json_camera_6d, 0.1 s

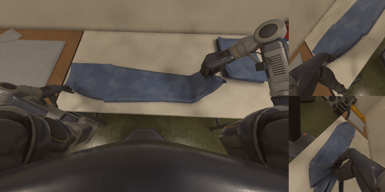R 314 -105 547, 11 41 91, -99 -1 12, 1, tips 16 35 124, 22 50 126, 8 51 126, -12 47 122, -28 49 109. L -460 21 625, -5 53 84, -38 77 -51, 96, tips 15 12 123, 21 -106 124, 4 -106 125, -13 -107 122, -28 -104 102. Base. Head 0 66. Camera 1459, 0 -41 -91
{"right": {"position": [0.314, -0.105, 0.547], "rotation": [-0.054, 0.913, -0.404, -0.993, -0.005, 0.121], "gripper": 0.001, "thumb": [0.016, 0.035, 0.124], "index": [0.022, 0.050, 0.126], "middle": [0.008, 0.051, 0.126], "ring": [-0.012, 0.047, 0.122], "little": [-0.028, 0.049, 0.109]}, "left": {"position": [-0.460, 0.021, 0.625], "rotation": [0.925, 0.345, -0.158, -0.375, 0.773, -0.512], "gripper": 0.096, "thumb": [0.015, 0.012, 0.123], "index": [0.021, -0.106, 0.124], "middle": [0.004, -0.106, 0.125], "ring": [-0.013, -0.107, 0.122], "little": [-0.028, -0.104, 0.102]}, "base": [0.000, 0.000, 0.000], "head": [0.000, 1.152]}

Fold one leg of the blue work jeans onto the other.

{"right": {"position": [0.291, -0.108, 0.543], "rotation": [-0.054, 0.913, -0.404, -0.990, 0.005, 0.144], "gripper": 0.000, "thumb": [0.020, 0.071, 0.106], "index": [0.019, 0.028, 0.114], "middle": [0.005, 0.039, 0.119], "ring": [-0.012, 0.047, 0.122], "little": [-0.028, 0.050, 0.109]}, "left": {"position": [-0.460, 0.020, 0.625], "rotation": [0.925, 0.345, -0.158, -0.375, 0.773, -0.511], "gripper": 0.096, "thumb": [0.016, 0.013, 0.123], "index": [0.021, -0.106, 0.124], "middle": [0.004, -0.106, 0.126], "ring": [-0.013, -0.107, 0.122], "little": [-0.028, -0.105, 0.102]}, "base": [0.000, 0.000, 0.000], "head": [0.000, 1.151]}
